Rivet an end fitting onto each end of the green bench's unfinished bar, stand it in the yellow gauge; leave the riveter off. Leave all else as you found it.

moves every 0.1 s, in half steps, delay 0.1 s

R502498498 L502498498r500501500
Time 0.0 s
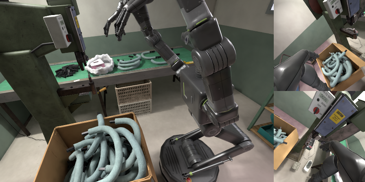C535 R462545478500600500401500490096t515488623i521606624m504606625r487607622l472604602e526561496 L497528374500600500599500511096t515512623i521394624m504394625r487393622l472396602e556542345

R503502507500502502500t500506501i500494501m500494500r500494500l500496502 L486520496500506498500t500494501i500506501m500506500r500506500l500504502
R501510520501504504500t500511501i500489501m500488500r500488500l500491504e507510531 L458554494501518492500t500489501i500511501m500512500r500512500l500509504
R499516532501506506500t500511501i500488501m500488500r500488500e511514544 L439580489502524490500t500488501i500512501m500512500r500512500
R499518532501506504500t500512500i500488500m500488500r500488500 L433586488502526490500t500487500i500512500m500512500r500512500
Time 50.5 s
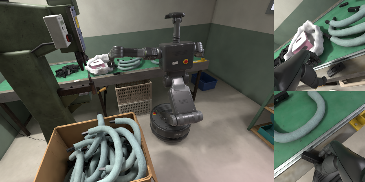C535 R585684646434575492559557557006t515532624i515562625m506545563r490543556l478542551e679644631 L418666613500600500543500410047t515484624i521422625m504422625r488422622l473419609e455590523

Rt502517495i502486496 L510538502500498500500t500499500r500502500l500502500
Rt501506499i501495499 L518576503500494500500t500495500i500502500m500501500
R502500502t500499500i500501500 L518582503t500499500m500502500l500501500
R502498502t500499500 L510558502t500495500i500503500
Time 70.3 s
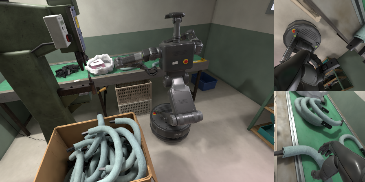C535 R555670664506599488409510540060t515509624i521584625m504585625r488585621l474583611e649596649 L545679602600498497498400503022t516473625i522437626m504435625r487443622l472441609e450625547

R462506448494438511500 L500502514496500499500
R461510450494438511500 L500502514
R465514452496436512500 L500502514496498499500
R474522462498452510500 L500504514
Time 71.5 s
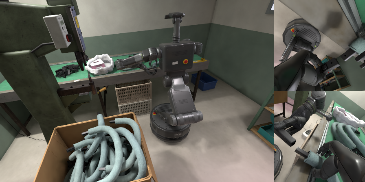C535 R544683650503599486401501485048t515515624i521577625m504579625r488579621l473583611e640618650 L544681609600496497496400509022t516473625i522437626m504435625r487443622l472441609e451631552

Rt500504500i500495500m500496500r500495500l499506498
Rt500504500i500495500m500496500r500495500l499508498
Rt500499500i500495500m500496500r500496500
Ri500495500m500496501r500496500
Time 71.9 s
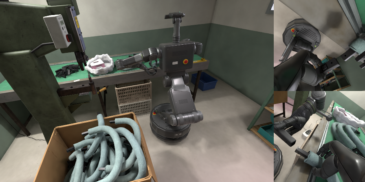C535 R544683650504599486401501485041t515517625i521572625m504574625r488573621l473587610e640618650 L544681609600496497496400509022t516473625i522437626m504435625r487443622l472441609e451631552

Ri500495500m500496501r500496500
Ri500495500m500495500r500496500
Ri500501500m500494500r500496500
Ri500501500m500494500r500496500
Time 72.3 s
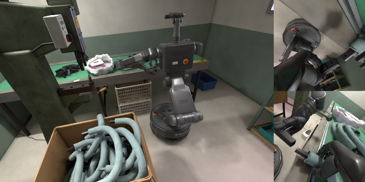C535 R544683650503599486401501485038t515515625i521568626m504569625r488569621l472590609e640618650 L544681609600496497496400509022t516473625i522437626m504435625r487443622l472441609e451631552

Rt500502500i500498500m500499500r500495500
Rt501514498i500492498m500497498r500495500
Rt502525495i499487496m500495497r500498499l500499500
Rt502531492i499485495m500493497r500496499
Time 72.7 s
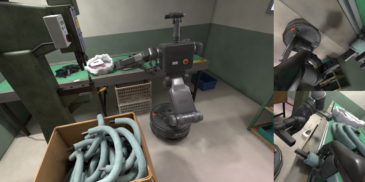C535 R544683650503599486401501484034t515517624i521566625m504567625r487566622l472590609e640618650 L544681609600496497496400509022t516473625i522437626m504435625r487443622l472441609e451631552

Rl500499500
Ri500484495m500492497l500498501
hold
Rr501495498
Rm501492498l500501500
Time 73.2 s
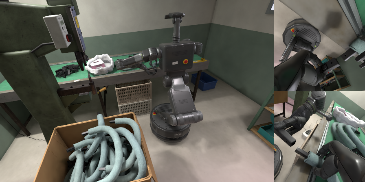C535 R544683650503599486401501484031t515519624i521565625m504566625r488566621l472587610e640618650 L544681609600496497496400509022t516473625i522437626m504435625r487443622l472441609e451631552

hold
L502502500504502501500
L507508509512506502500
L507510517518510503500
L505506519
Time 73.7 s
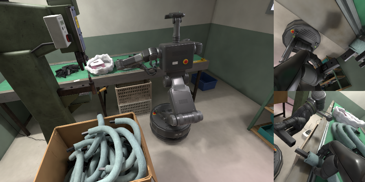C535 R544683650503599486401501484030t515519624i522564625m504565625r488565621l472588610e640618650 L545683610600497494497400504022t516473625i522437626m504435625r487443622l472441609e452633554

L502502516506502503500
L500500512
L501500508
hold
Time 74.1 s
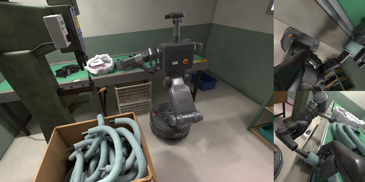C535 R544683650503599486401501484029t515520624i521564625m504564625r488565621l472588610e640618650 L545684613600498492498400500022t516473625i522437626m504435625r487443622l472441609e453635555

L502498500500500500500
L504494501
L506492501
L506492503
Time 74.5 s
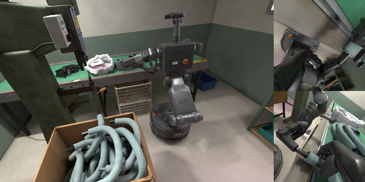C535 R544683650503599486401501484028t515521624i521563625m504564625r488565621l472588610e640618650 L545683613600498492498400500022t515473625i522437626m504435625r487443622l472441609e453635556

L506494501
L506496501498498500500
L506496501496494499500
L508494501492488499500
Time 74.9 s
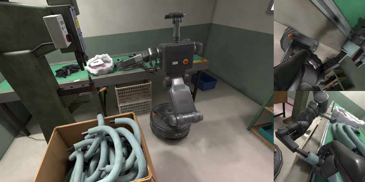C535 R544683650503599486401501484026t516522624i521563625m504563625r488565621l472588610e640618650 L546683614600498493498400501022t516473625i522437626m504436625r487443622l472441609e453635556

L510494500490484498500e497488495
L512492500486480498500
L512490502482478497500
L512492504482478499500i498520492m501508497
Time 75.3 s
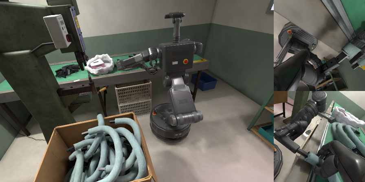C535 R544683650503599486401501484025t516523624i521562624m504563625r488565621l472588610e640617650 L548681615600496508495401511022t516473625i522437626m504436625r487443622l472441609e452633555

Rt501524493i499488496m500496498r500496499 L509492507486482500500
L504496513
L502498512498496500500
R503498494t501526492i499485496m500493499 L500500512
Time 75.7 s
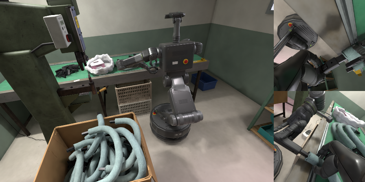C535 R544683650503599486401501484024t515523624i521562624m504563624r488565621l472588610e640617650 L549681618599497516494402517022t516473625i522437626m505436625r487443622l472441609e453634556

R503496490 L500500512
R504496484 L498500516
R505496481 L497498520
R503498480t504526492i500487495r501495499 L497498520t509472490m500508497
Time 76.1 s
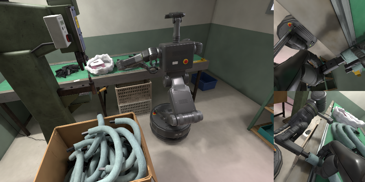C535 R544682649503599487401501485023t511523623i520561625m504562625r488565621l472588610e641617650 L549681619599497516494402518022t513473624i522438626m505435625r487442622l472441609e453635557

R503498482 L497498518
R503498482t509526492 L497498518
R503498480 L495498517
R503498480 L496498516
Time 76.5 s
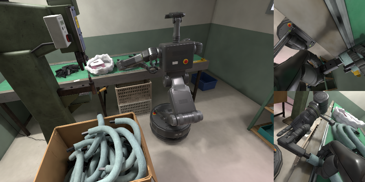C535 R545682648503599487401501485022t510524623i521560625m504561625r488565621l472588610e641617650 L548682621599497516494402518022t514473624i522438626m505435625r487442622l472441609e453636558

R503498482t511526492m500495498 L498496516r501502499
R503496482 L498496514
L498496516
hold
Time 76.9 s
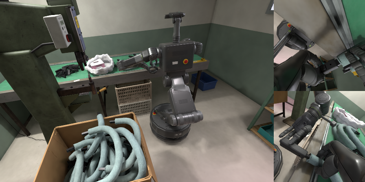C535 R545682647503599487401501485021t513525623i521560625m503561625r488562620l472588610e642616650 L548682622599497516494402518021t515472624i522438626m505435625r487442622l472441609e454636558

hold
hold
Rt509524493r499497499 L499496506
R501500494 L500496502
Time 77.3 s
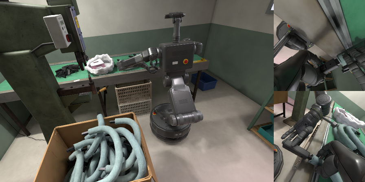C535 R545682647503599487401501485020t513526623i521560625m503561625r488561620l472588610e642616650 L548682622599497516494402517022t515473624i522437626m505435625r487442622l472441609e454636558

R500500500 L501496496
R500500502 L503494492
R501500504 L503494490
hold
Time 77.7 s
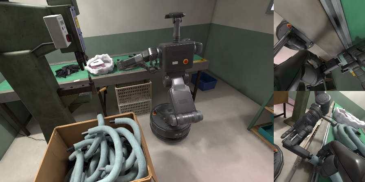C535 R544682647504599486401501484019t515526623i521560625m504561625r488561620l472588610e641617650 L548681622598497517494402517022t517473625i522437626m505435625r488443622l472441609e453635557

hold
L505498495
hold
Rt505519494i499489496 Lt502478493i498517494m500506498
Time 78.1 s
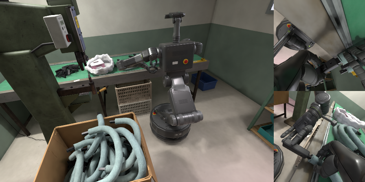C535 R544682647504599486401501484019t516526623i521560625m504560625r488561620l472588610e641617650 L548681621598497517494402516022t518473625i522437626m505435625r488443621l472441609e453635557

Rt502507499i500496499m500499500r500499500 Lt501491498i499506498m500502499
Rt500499500i500501500m500501500r500501500 Lt500501500i500499500m500499500r500499500
Rt500499500i500502500m500502500 Lt500501500i500499500m500499500r500498500l500498500
Rt500499500i500502500m500503500r500502500l500502499 Lt499502500i500499500m500498500r500497500l500497500
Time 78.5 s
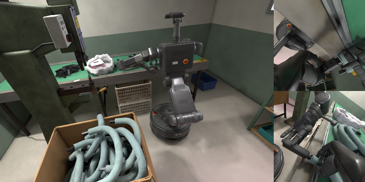C535 R544682648503599486401501484023t516524624i521561625m504561625r488562620l472588610e641617650 L548681621599497517494402517026t518475625i522435626m505434626r488442621l472440609e453635557

Rt500499500i500502500m500503500r500502500l500503499 Lt500502500i500499500m500498500r500497500l500497500
Rt500496500i500506500m500506500r500507500l500506498 Lt499504500i500495500m500495500r500494500l500494500
Rt500489500i500514500m500514500r500510501l500511496 Lt499508500i499488499m500490500r500484500l500486500
Rt500485500i500518500m500518500r500516501l500513494 Lt498507500m499492500r500485500l501487500
